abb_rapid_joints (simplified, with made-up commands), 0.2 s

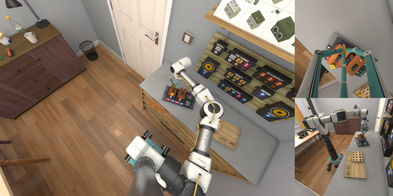R joints 94 -9 -100 60 97 -82 136, 630 183 107, 0 0 -100, 38 -93 0, 10, tips 0 -11 200, 10 7 200, -10 5 200. Torso joints 363. Base. Camera 51 36 1045, 31 26 -92, 63 -77 0
MoveAbsJ [94.2,-9.0,-99.6,60.1,97.0,-82.4,136.3], v10, fine, tool0;
g_MoveTo 10.4;
Set_thumb [0.0,-10.9,199.5];
Set_index [10.2,7.1,200.2];
Set_middle [-10.2,5.4,200.2];
Set_torso [362.9];
Set_base [0.0,0.0,0.0];

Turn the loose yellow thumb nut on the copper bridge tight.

MoveAbsJ [93.4,-8.9,-98.3,60.3,95.4,-83.3,96.2], v30, fine, tool0;
g_MoveTo 8.7;
Set_thumb [0.0,-11.3,200.4];
Set_index [9.5,6.0,199.7];
Set_middle [-9.4,5.2,200.1];
Set_base [0.0,-0.1,0.0];
